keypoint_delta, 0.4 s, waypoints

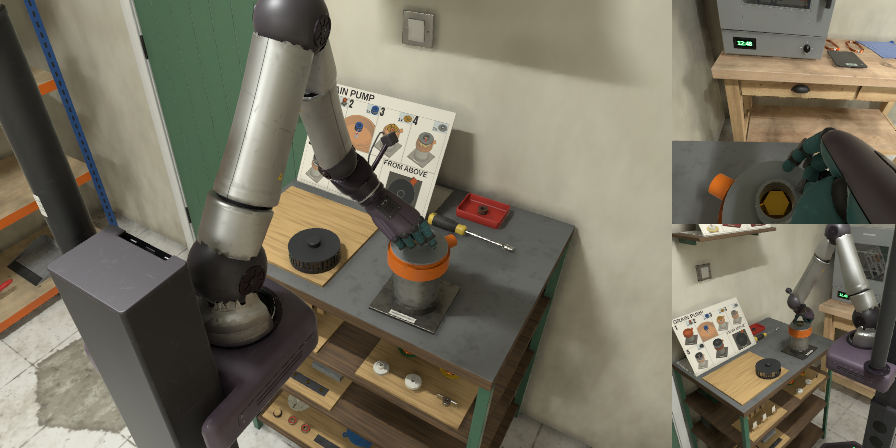R 142 704 849, 41 86 29, 58 0 -82, 40, tips 15 9 125, 15 84 126, 7 44 74, -9 40 65, -21 40 58. Base. Camera 896, -2 62 79, 100 4 0

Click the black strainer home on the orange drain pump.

R448483531480502504491501524t500500500i500500500m500500499r500500500l500500501 B500500500
